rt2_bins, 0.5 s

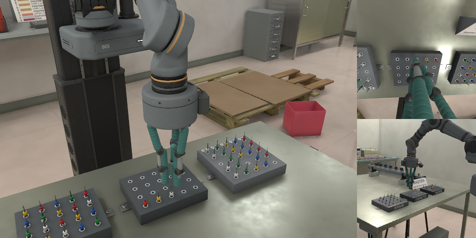R 650 -115 79, 0 0 -100, 61 -79 0, 15. Camera 1087 -406 484, -73 51 -46, 58 81 -1

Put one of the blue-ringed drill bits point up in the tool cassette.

0 133 205 140 128 128 128 225
